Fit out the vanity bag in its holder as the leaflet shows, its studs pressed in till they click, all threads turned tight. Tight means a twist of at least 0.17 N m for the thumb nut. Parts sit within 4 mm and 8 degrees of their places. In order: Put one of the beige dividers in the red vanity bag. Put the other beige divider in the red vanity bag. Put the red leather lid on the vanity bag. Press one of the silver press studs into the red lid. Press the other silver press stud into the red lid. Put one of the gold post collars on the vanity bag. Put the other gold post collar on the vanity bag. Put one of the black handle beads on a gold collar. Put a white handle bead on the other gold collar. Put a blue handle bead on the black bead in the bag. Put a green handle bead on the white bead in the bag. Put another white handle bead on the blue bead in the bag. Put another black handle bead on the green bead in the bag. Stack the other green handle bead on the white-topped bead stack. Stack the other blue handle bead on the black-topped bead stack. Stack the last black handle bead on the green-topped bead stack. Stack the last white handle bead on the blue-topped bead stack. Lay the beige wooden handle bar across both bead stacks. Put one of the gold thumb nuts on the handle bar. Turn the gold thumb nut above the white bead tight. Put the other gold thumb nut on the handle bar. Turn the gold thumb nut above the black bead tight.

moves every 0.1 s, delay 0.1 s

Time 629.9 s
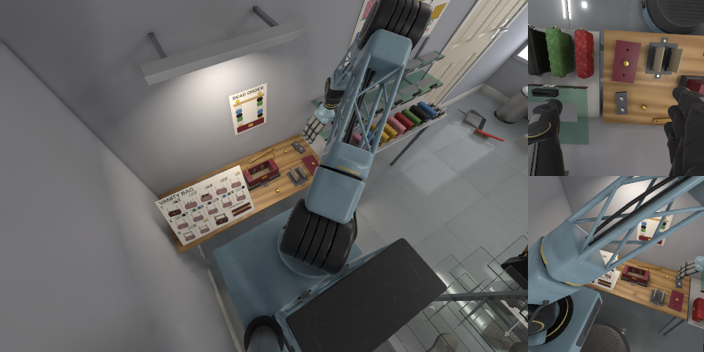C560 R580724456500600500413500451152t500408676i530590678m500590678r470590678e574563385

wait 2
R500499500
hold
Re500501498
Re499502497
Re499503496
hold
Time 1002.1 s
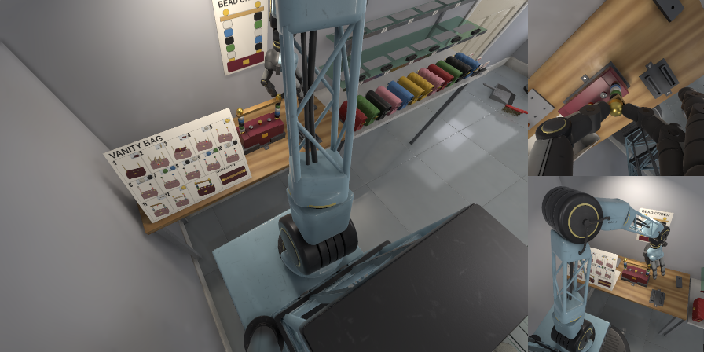C560 R516642430500600500592500462016t500479675i530597676m500519677r470594676e511510333

R499500499500546500500
R499500499500544500500
R500500500500529500500
R500499499500512500500
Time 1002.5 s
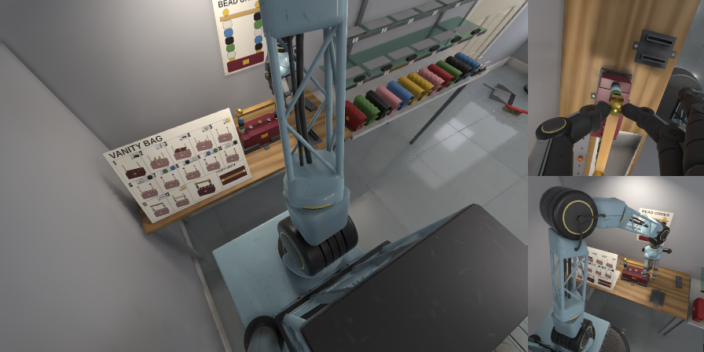C560 R516642430500600500551500414016t500479675i530597676m500519677r470594676e507511333

hold
hold
R500499500500496500500t500516494i500499500m500477490
R500499500500492500500t500506498m500491497
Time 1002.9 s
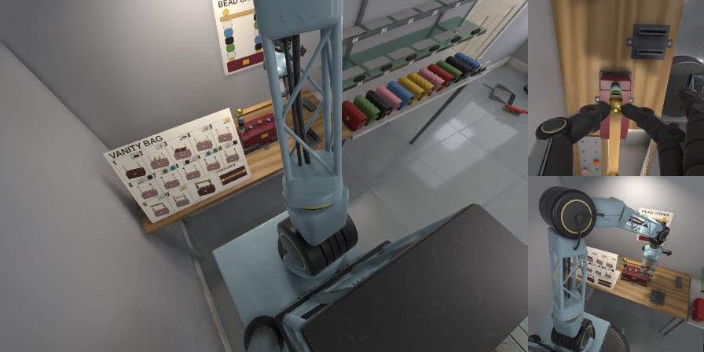C560 R516642430500600500547500412016t500479675i530597676m500519677r470594676e507511333

R500498500500486500500t500499500i500501500m500500501
R500498500500479500500i500501500m500501500
R500499500500468500500
R500500500500459500500t500500499m500501499
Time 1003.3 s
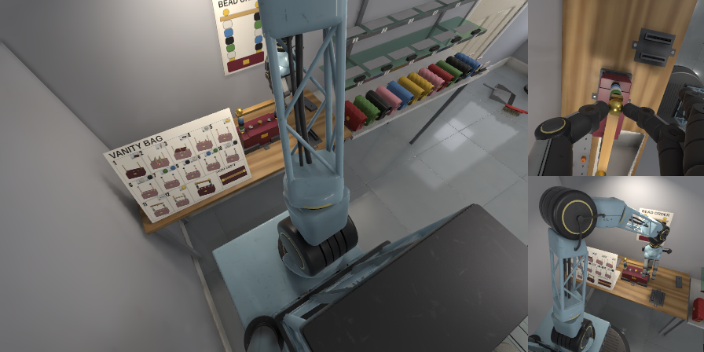C560 R516642430500600500563500423020t500477676i530598676m500520678r470594676e508510333

R501500500500455500500t500497500i500501499m500503500r500502499
R501500500500454500500t500496500m500504500
R500500500500454500500t500496500m500503500
R500500500499454500500
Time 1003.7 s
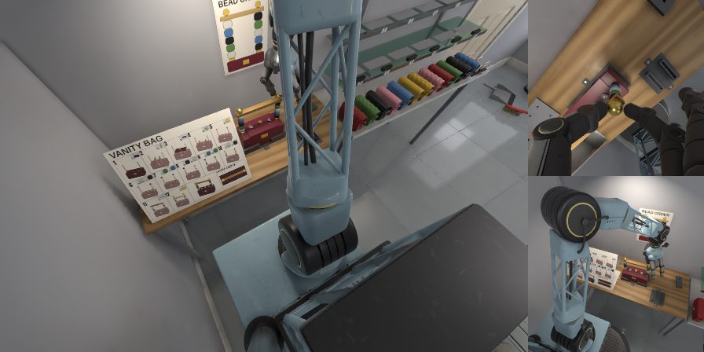C560 R516642430500600500597500475024t500475675i530598675m500522677r470595675e513510333

R500500500499454500500t500499500i500509495m500501500r500510495
R500500500500454500500t500499500i500516490m500501500r500515492
R500499500500455501500i500516490m500502501r500521487
R500499500500455501500i500516489
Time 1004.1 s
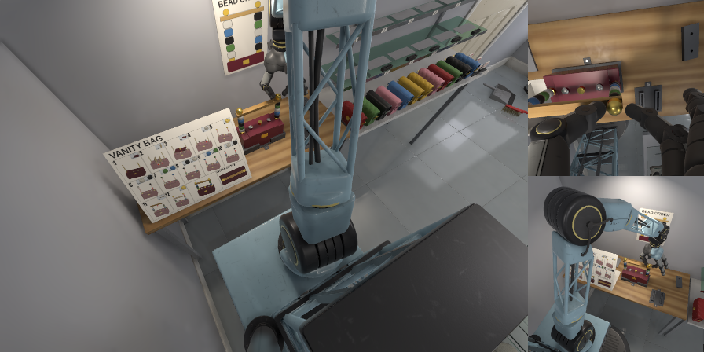C560 R516642430501600500591500541028t500473675i530605671m500524677r470603671e517509333

R500500500500454500500i500512491r500511492
R500501500500454500500i500509493r500507495
R500500500500455500500r500505496
R500500501500455500500r500505497
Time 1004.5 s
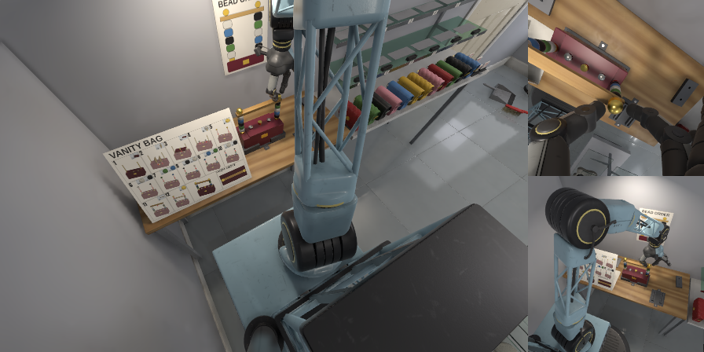C560 R516642430500600500538500592030t500472675i530623658m500526678r470621660e522509334

R500500500500454500500
R500500500499454500500
R500500500499455500500
R500500500500455500500
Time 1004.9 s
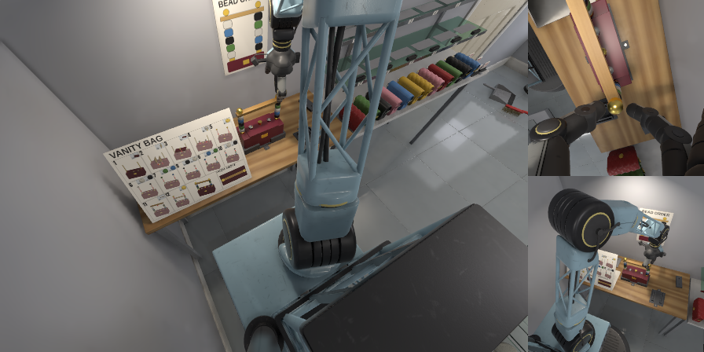C560 R516642430500600500481500598030t500472675i530624657m500526678r470624657e525509334

R499500499500454500500
R500500499500454500500
R500500500500455501500
R500500500500455500500e513501502
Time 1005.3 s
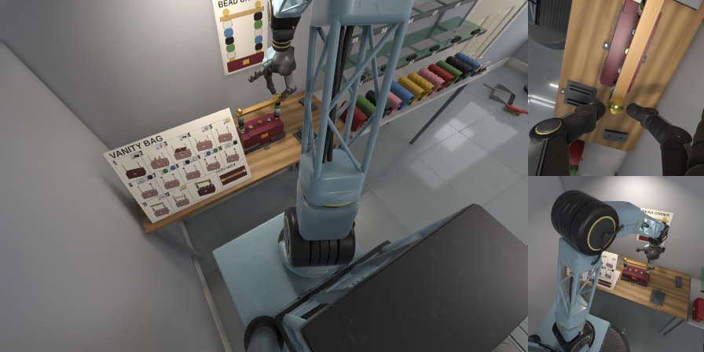C560 R516642430500600500419500558030t500472675i530624657m500526678r470624657e529509334

R500500500500454500500
R500500500499454500500
R500500499499455500500
R500500499500455500500
